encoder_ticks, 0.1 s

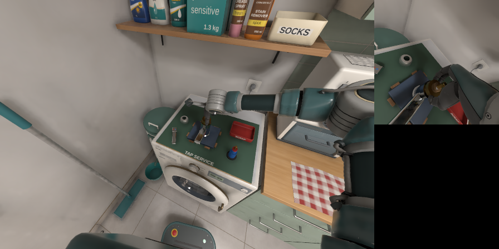R joints 102 25 -115 99 -121 59 -97, 598 4 136, 0 -1 -100, 100 8 0, 39, tips 16 20 124, 24 75 125, 6 74 125, -10 42 57, -22 41 51. Torso joints 747. Base. Head 12 48. Camera 131 14 606, 65 13 -75, 20 -98 0
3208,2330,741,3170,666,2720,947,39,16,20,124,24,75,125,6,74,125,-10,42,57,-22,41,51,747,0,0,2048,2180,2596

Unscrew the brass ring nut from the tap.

3229,2376,717,3161,759,2541,652,24,16,45,117,23,62,123,6,63,122,-11,43,56,-21,42,51,741,0,0,2048,2179,2596
